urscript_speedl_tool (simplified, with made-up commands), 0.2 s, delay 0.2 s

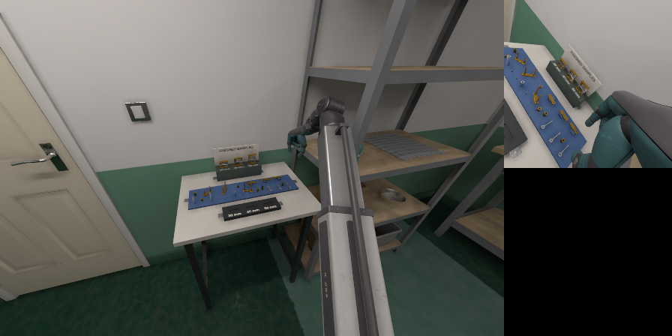R 186 332 658, 1 100 0, -56 0 83, 22, tips 15 19 122, 15 75 123, 6 36 86, -8 31 78, -18 32 70. Base. Camera 593, 0 53 85, 100 0 0

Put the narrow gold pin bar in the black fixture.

speedl(in_tool([0.013, 0.179, 0.039, 0.01, -0.03, -0.31]), a=5)
rq_move(181)
set_thumb([0.000, 0.000, 0.000])
set_index([0.000, 0.000, 0.000])
set_middle([0.000, 0.000, 0.000])
set_ring([0.000, 0.000, 0.000])
set_little([0.000, 0.000, 0.000])
set_base([0.000, 0.000, 0.00])
